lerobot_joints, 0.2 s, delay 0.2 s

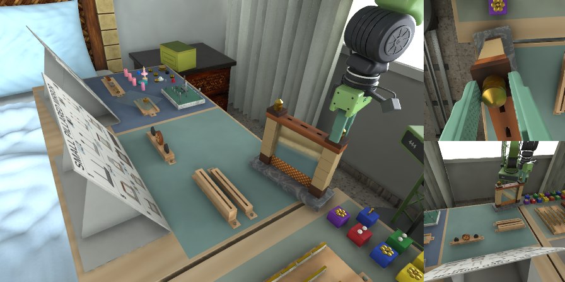R joints -16 20 126 0 34 65, 614 160 212, 0 0 -100, 75 66 0, 32. Torso joints 573. Base. Camera 957 686 585, -6 -80 -59, -100 4 4
{"j1.pos": -16.1, "j2.pos": 19.8, "j3.pos": 125.7, "j4.pos": -0.2, "j5.pos": 34.4, "j6.pos": 65.1, "grip.pos": 31, "t1.pos": 572.8, "forward.pos": 0.0, "left.pos": 0.0, "turn_left.pos": 0.0}

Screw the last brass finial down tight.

{"j1.pos": -16.2, "j2.pos": 19.8, "j3.pos": 125.7, "j4.pos": -0.4, "j5.pos": 34.4, "j6.pos": 27.4, "grip.pos": 31, "t1.pos": 572.8, "forward.pos": 0.0, "left.pos": 0.0, "turn_left.pos": 0.0}
